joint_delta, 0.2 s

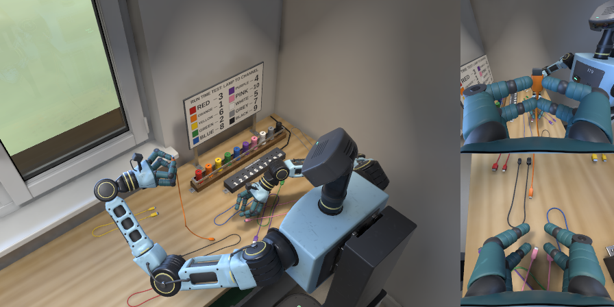R joints 38 41 -60 119 66 -56 73, 402 17 71, 13 69 -71, 98 -20 -1, 21, tips 19 -19 131, 19 18 131, -19 18 131, -19 -18 131. L joints 55 45 -7 79 143 -101 43, 445 244 462, -19 -98 0, -98 19 0, 10, tips 19 13 108, 19 -13 108, -19 -6 109, -19 6 109. Torso joints 676. Base. Camera -286 624 1294, 56 -44 -70, -64 -77 -2

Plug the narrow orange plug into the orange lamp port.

R542411474452459429583501t500500500i500501500m500501500r500499500 L500500500499500499500490t500498499i500503498m500505497r500495497 B500500500
